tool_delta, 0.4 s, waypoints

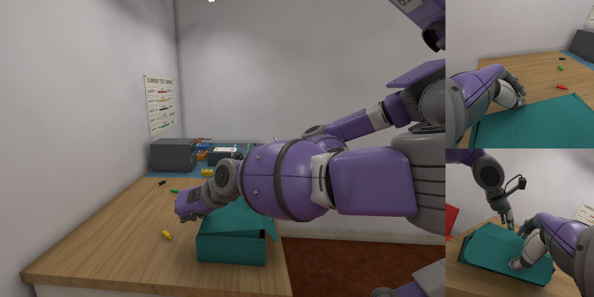R 91 287 523, -56 82 -10, -82 -54 21, 62, tips 15 8 124, 24 84 126, 6 85 126, -10 41 66. L -75 312 521, 3 84 54, 99 3 -10, 3, tips 15 -38 125, 24 -55 125, 6 -56 125, -10 -40 66. Base. Camera 375, -1 25 97, 100 2 0

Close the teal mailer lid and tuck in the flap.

R498505510476500500501t499500500i500500500m500500500r500500499 L500500500500500500501t499500500i499500500m500500500r500500500 B500500500
